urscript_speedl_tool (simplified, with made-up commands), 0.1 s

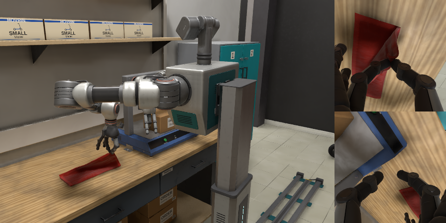R -111 498 1489, -7 97 25, 26 26 -93, 22, tips 0 -21 145, 23 102 129, 0 19 147, -23 101 131. L -295 594 1335, -6 100 4, 81 7 -59, 0, tips 0 10 146, 23 -77 145, 0 -7 148, -23 -78 145. Base. Camera 706, 0 27 96, 100 0 0

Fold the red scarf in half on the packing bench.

right: speedl(in_tool([0.000, 0.000, 0.000, 0.00, 0.00, 0.00]), a=5)
right: rq_move(211)
right: set_thumb([0.000, 0.000, 0.000])
right: set_index([0.000, 0.000, 0.000])
right: set_middle([0.000, 0.000, 0.000])
right: set_ring([0.000, 0.000, 0.000])
left: speedl(in_tool([0.053, -0.062, 0.091, 0.11, -0.06, 0.00]), a=5)
left: rq_move(255)
left: set_thumb([0.000, 0.000, 0.000])
left: set_index([0.000, 0.000, 0.000])
left: set_middle([0.000, 0.000, 0.000])
left: set_ring([0.000, 0.000, 0.000])
set_base([0.000, 0.000, 0.00])
